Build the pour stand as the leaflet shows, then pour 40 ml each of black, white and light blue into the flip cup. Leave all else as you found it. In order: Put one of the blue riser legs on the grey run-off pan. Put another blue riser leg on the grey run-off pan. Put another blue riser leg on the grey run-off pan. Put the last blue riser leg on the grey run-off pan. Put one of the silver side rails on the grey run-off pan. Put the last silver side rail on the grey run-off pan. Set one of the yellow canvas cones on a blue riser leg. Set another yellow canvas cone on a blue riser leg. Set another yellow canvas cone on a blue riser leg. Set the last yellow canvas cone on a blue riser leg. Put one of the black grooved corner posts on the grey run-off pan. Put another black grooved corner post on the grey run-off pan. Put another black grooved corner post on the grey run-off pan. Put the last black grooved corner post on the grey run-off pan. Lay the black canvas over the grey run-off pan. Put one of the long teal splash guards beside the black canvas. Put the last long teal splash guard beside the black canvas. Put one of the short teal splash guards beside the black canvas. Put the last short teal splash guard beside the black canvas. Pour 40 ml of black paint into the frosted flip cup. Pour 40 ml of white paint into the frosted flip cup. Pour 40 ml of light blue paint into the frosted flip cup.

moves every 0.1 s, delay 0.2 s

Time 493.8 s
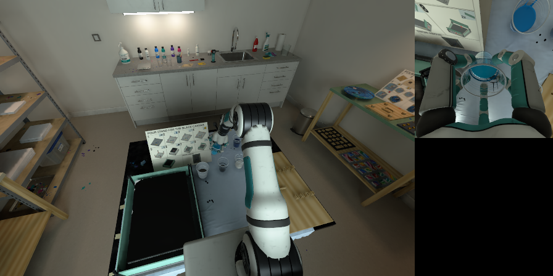C544 R513695431478596515582526449061t500461646i537488646m523531646r477531646l464488646e534570343

R462501473507501511500
R467501476506501511500
R472501478505501511500
R478501483506500511500
R483501486507500511500
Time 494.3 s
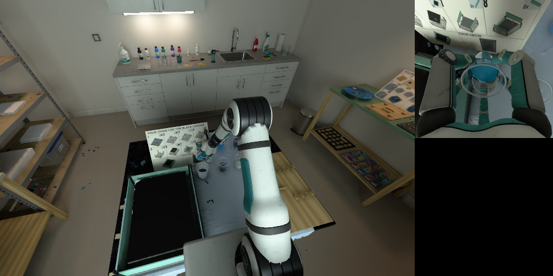C544 R492696417460587527573549452061t500461646i537488646m523531646r477531646l464488646e529562336

R489502490507500511500
R495503494508500512500
R501503497508501512500
R503501499506501508500
R502500499503500505500
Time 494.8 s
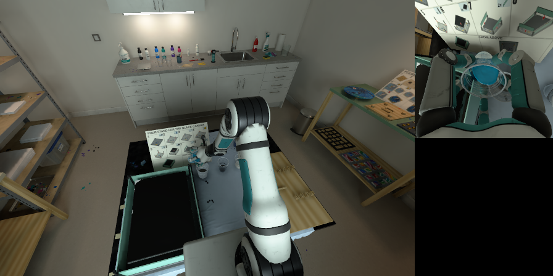C544 R483697410444574537562567459061t500461646i537488646m523531646r477531646l464488646e528563337

R501499500502499503500
Rt500506499i492503498m495493498r505493498l508502498
hold
hold
hold
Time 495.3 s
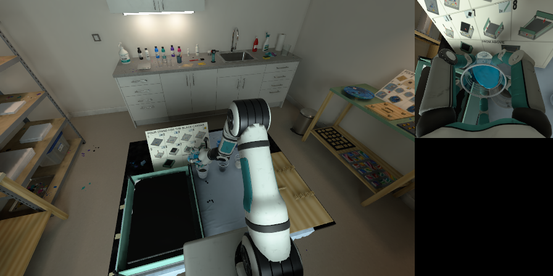C544 R483698411438566541555575463061t500461646i536488646m523531646r477531646l464488646e529565339

Rt500507498i492503498m494492498l508503498
hold
hold
hold
hold
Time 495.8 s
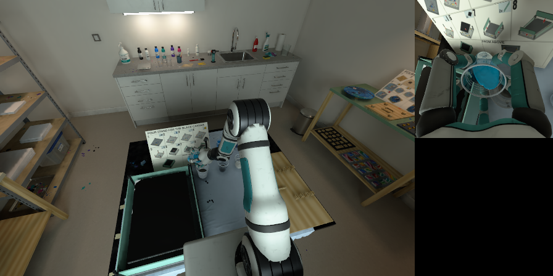C544 R483698411438567541555575463061t500462646i536488646m523532646r477531646l464489646e529565339

hold
hold
hold
hold
hold
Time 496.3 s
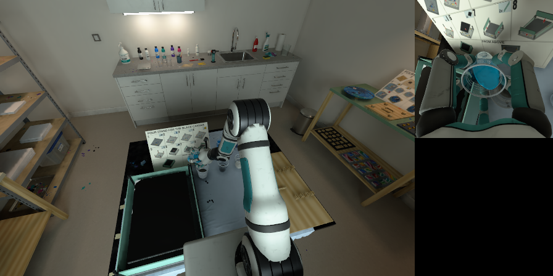C544 R483698411438567541555575463061t500462646i536489646m522532646r477531646l464489646e529565339

hold
hold
hold
hold
hold
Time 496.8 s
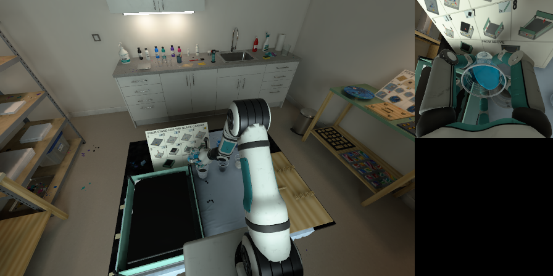C544 R483698411438567541555575463061t500462646i536489646m522532646r477531646l464489646e529565339

hold
hold
hold
hold
hold
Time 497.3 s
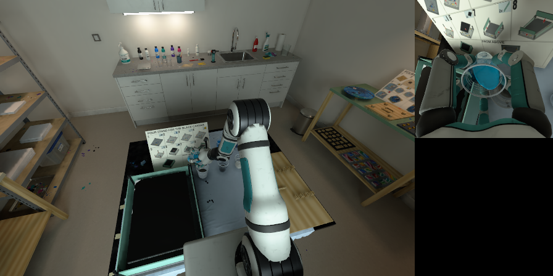C544 R483698411438567541555575463061t500462646i536489646m522532646r477531646l464489646e529565339

R502499500502500502500
R503500501503500504500
R503501500503500505500
R503501500503500505500
R502501499503500505500
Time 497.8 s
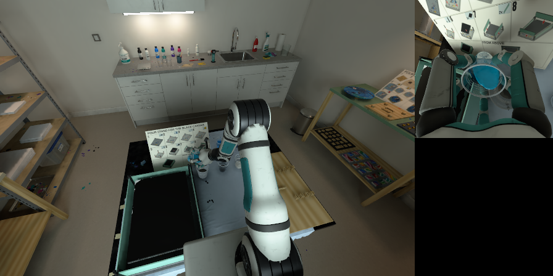C544 R483698411436564542553577465061t500462646i536489646m522532646r477531646l464489646e530566340

R502501498503500505500
R502501498503501505500
R502501499504501505500
R502502499504500504500
R502502498503500504500
